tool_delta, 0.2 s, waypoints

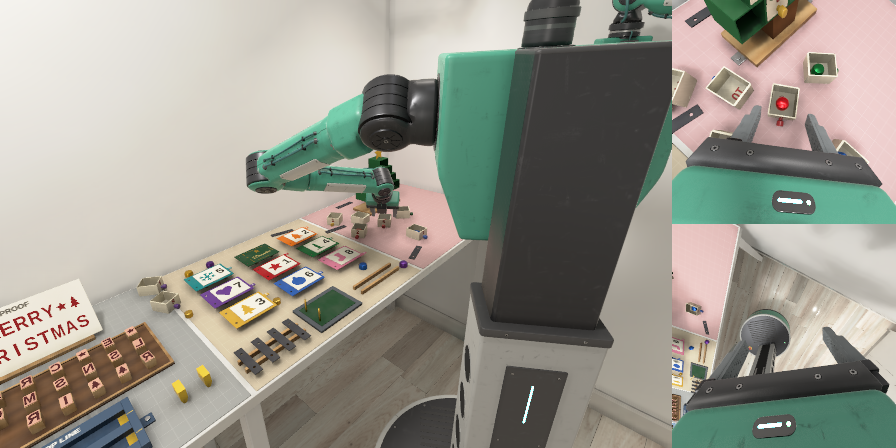R 719 122 1000, 0 100 0, 98 0 -20, 110. L 147 534 1189, 13 79 60, 98 1 -22, 66. Base. Camera 1366, -2 43 90, 100 6 0

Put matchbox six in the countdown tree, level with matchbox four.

R500500500500500500500 L497499506500500500500 B500500500
